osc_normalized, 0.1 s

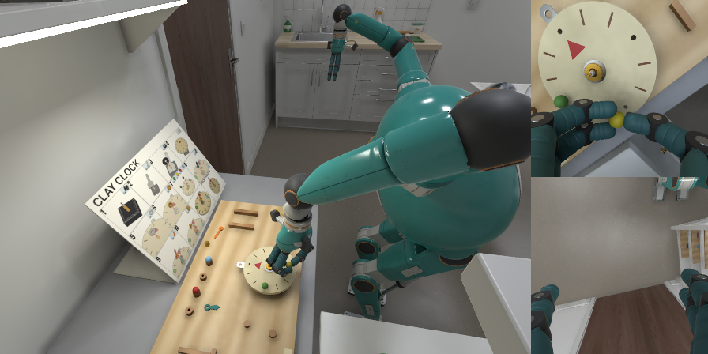R 386 -471 263, 0 0 -100, 0 100 0, 126, tips 0 -75 146, 12 74 147, -12 74 147. L 310 459 65, 5 8 -100, -57 -81 -10, 5, tips 0 12 129, 12 -10 131, -12 -10 131. Base. Camera 208 841 645, 30 -73 -61, -93 -36 -3

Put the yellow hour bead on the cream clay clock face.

[0.000, 0.000, 0.000, 0.000, 0.000, 0.000, -1.00, 0.000, 0.000, 0.000, 0.000, 0.000, 0.000, 0.000, 0.000, 0.000, -0.001, -0.003, 0.001, 0.000, 0.000, 0.000, 1.00, 0.000, 0.000, 0.000, 0.000, 0.000, 0.000, 0.000, 0.000, 0.000, 0.000, 0.000, 0.000]
